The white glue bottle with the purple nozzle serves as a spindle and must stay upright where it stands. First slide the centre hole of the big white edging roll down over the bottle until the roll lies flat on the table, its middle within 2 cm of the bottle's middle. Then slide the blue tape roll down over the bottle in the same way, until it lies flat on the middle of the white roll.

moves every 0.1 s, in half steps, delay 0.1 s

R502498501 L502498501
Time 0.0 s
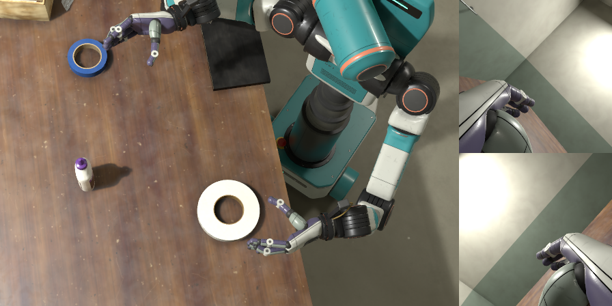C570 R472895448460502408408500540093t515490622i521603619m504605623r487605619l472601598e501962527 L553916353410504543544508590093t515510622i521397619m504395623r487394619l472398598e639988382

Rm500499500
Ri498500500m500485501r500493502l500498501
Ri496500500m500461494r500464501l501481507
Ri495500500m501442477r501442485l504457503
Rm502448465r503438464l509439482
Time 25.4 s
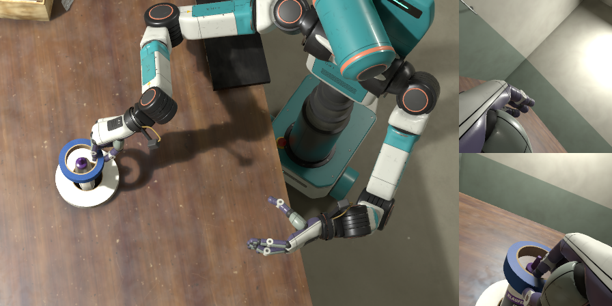C570 R455956402479591465403476495000t515538621i516565622m507532570r492528564l483531556e492951497 L553916353410504543544508590093t515510622i521397619m504395623r487394619l472398598e639988382

R500558500
R502558501e504514517
R502558501
R499556502
R500554500
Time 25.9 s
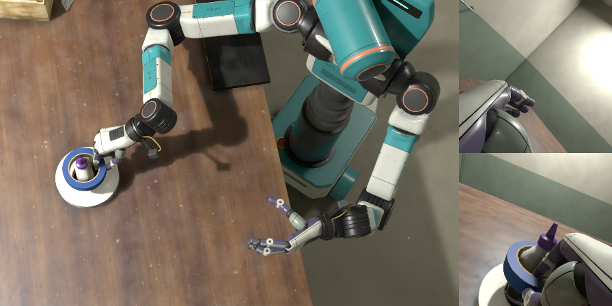C570 R455972402479591465403476494000t515538621i516565622m507532570r492528564l483531556e494956501 L553916353410504543544508590093t515510622i521397619m504395623r487394619l472398598e639988382

R502542501
R502530501
R502520501
R503516499
R500508500
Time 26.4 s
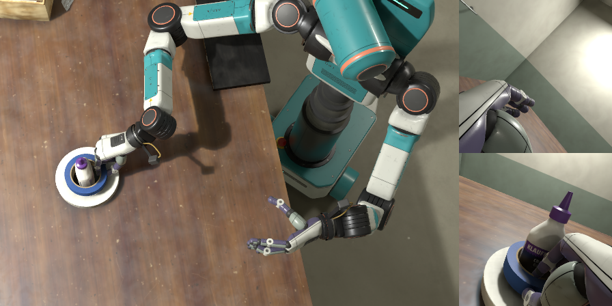C570 R455982402479591465403476494000t515538621i516565622m507532570r492528564l483531556e495959502 L553916353410504543544508590093t515510622i521397619m504395623r487394619l472398598e639988382

hold
hold
R502500501
Rt502509497i501492499m500501500
Rt500503499i500497500m500501500r500500499
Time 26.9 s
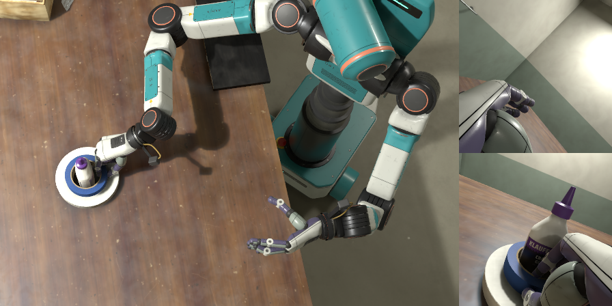C570 R455983402479591465403476495000t516538621i516565622m507532570r492528564l483531556e495959502 L553916353410504543544508590093t515510622i521397619m504395623r487394619l472398598e639988382

Rt500499500i500499500m500499500r500499500
Ri500500499m500499500r499500500
Rt500499500r500500499
Rt500499500i500501500r500501500
Rt500498500i500501500
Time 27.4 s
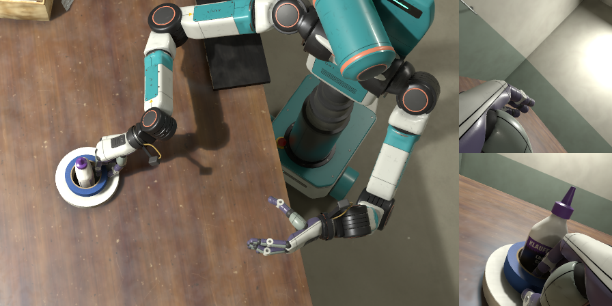C570 R455983402479591465403476494000t516536621i515567622m507531570r492528565l483531557e495959502 L553916353410504543544508590093t515510622i521397619m504395623r487394619l472398598e639988382

hold
Rm500500501l500500501
Rt500495500i500502500m500500503r500501504l500500502
Rt500493500m500502509r500501506l500500509
Rl500500506
Rl499501509
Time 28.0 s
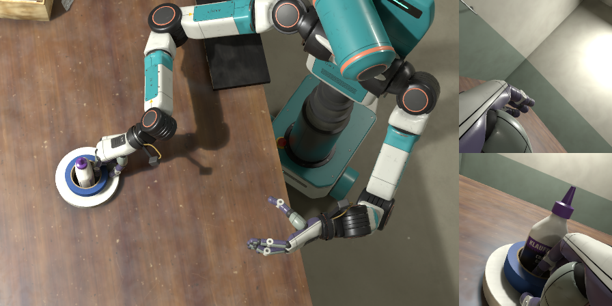C570 R455983402479591465403476495006t516530621i516570622m507533577r492530571l483531563e495959502 L553916353410504543544508590093t515510622i521397619m504395623r487394619l472398598e639988382

R500496500t499497501i499499501m500501503r499501503
R500484500t499497501i499498501m500501503r499501503l500501506
R500468500r499501503
R502460501t500499500i500499500m499501503r500501503
R506458502t500501500m499501503l501501502
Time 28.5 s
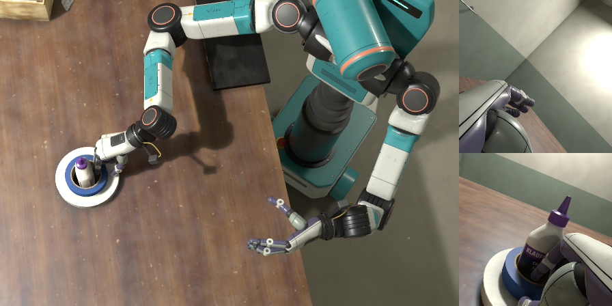C570 R455978402479591465403476495010t515526622i515568623m507534582r491531576l482532569e494958501 L553916353410503543544508590093t515510622i521397619m504395623r487394619l472398598e639988382

R522458502t500501500m500501503r500500502e494482498
R538456503500498500500m500501503
R547452504500490500500m500501503
R548448502500482500500m500501503
R542450505500476500500
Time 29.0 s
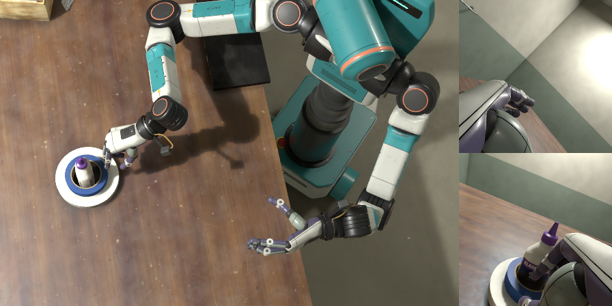C570 R465965402481591464404475488010t515527622i515568623m506535586r491531578l482532570e493953502 L553916353410503543544508590093t515510622i521397619m504395623r487394619l472398598e639988382

R533450504500472500500m500501501
R529452502500470500500
R528454501500472500500
R524462503501478498500
R519470503499486497500
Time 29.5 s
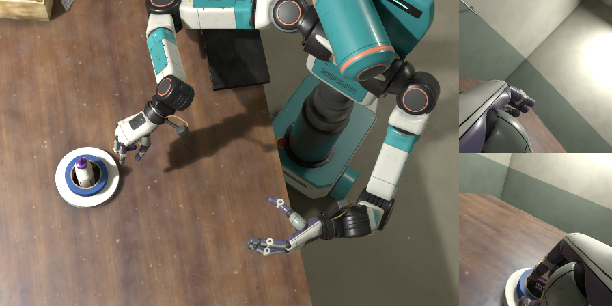C570 R474953403491591460410475464010t515527622i515568623m506536587r491531578l482532570e492948507 L553916353410503543544508590093t515510622i521397619m504395623r487394619l472398598e639988382

R512484500498492499500
hold
R499498502
hold
hold
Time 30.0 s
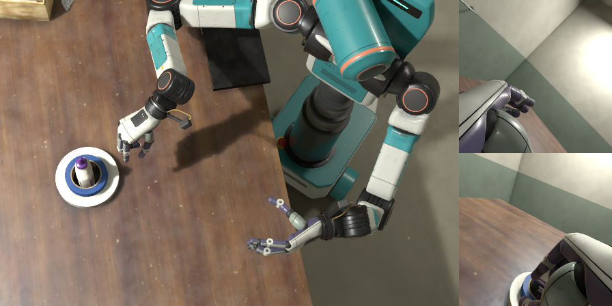C570 R475951403493591460411476461010t515527622i515568623m506536587r491531578l482532570e492947508 L553916353410504543544508590093t515510622i521397619m504395623r487394619l472398598e639988382

hold
hold
hold
hold
hold
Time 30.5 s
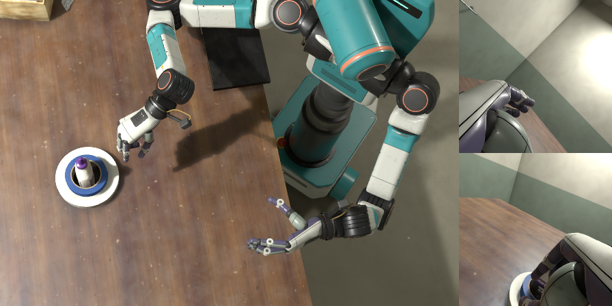C570 R475951403493591460411476461010t515527622i515568623m506536587r491531578l482532570e492947508 L553916353410504543544508590093t515510622i521397619m504395623r487394619l472398598e639988382

done
